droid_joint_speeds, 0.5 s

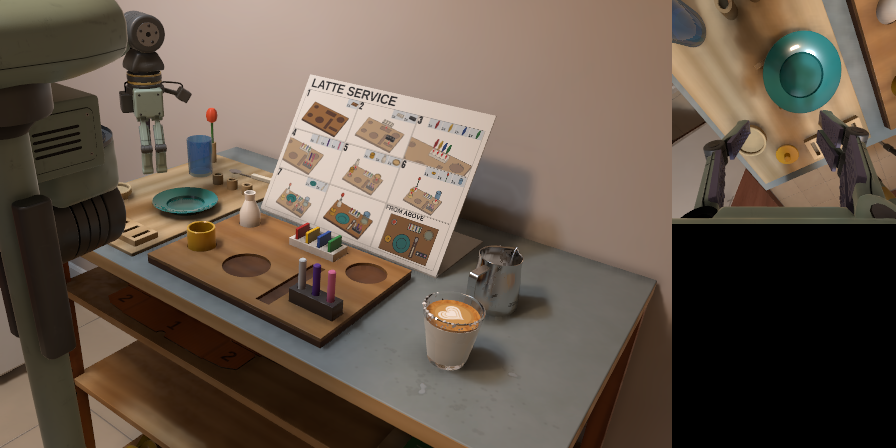R joints -94 103 75 108 73 100 14, 580 282 109, 0 -1 -100, -50 -86 1, 84. Torso joints 576. Base. Camera -167 -689 546, 74 51 -43, 59 -81 6

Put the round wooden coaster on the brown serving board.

[-0.18, -0.07, 0.21, -0.22, 0.16, -0.14, 0.46, 0.30, 0.001, 0.000, 0.000, 0.000]
